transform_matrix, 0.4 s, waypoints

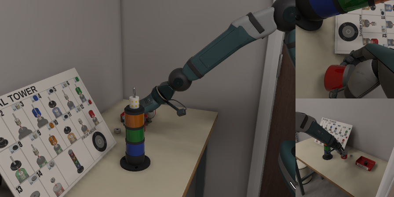R 628 -109 62, 24 -49 -84, 90 44 0, 51, tips 15 12 125, 24 78 125, 6 78 125. Camera 483 840 506, 11 -93 -34, -99 -11 0
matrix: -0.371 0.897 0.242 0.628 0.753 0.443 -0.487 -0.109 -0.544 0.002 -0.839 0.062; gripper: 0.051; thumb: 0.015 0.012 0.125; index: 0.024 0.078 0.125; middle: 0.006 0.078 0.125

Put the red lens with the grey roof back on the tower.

matrix: -0.441 0.849 0.291 0.622 0.711 0.528 -0.465 -0.055 -0.548 0.002 -0.836 0.200; gripper: 0.036; thumb: 0.016 0.029 0.123; index: 0.023 0.069 0.124; middle: 0.006 0.070 0.123
